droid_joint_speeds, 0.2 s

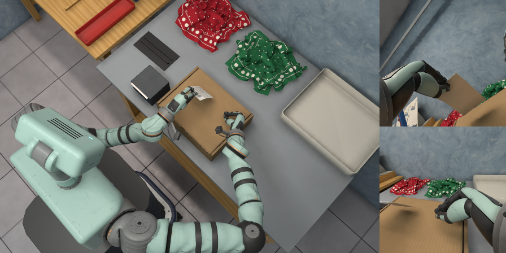R joints 71 65 -78 103 46 -21 115, 571 -117 150, 6 76 -64, 100 -9 -1, 0, tips 11 35 104, 19 40 105, 4 44 105. L joints 21 -2 -36 110 -49 -60 75, 529 15 201, 87 0 -50, -50 -7 -87, 0, tips 13 -35 103, 17 -42 105, 2 -43 104. Torso joints 237. Base. Camera 165 -379 1367, 22 25 -94, 71 -70 -3

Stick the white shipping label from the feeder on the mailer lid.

[0.08, 0.00, -0.12, -0.01, -0.15, 0.05, 0.17, 1.00, 0.000, 0.000, 0.000, 0.000, 0.000, 0.000, 0.000, 0.000, 0.000, 0.37, 0.00, -0.39, -0.49, -0.08, -0.51, 0.68, 1.00, 0.000, 0.000, 0.000, 0.000, 0.000, 0.000, 0.000, 0.000, 0.000, 0.004, 0.000, 0.000, 0.00]
